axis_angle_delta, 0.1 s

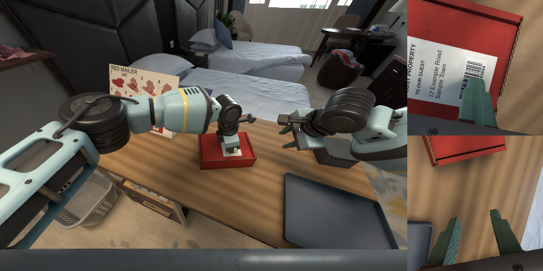R 502 -286 171, 43 3 -90, 90 7 43, 40. L 521 -112 83, 2 -21 -98, -100 -7 0, 0. Base. Head 0 47. Camera 186 0 528, 68 0 -73, 0 -100 0

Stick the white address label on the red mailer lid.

right position: 0.1 0.0 0.0
left position: 0.1 0.5 3.0; rotation: 0.71 0.71 0.00 0.7; gripper: 4.0
base: 0.0 0.0 0.0
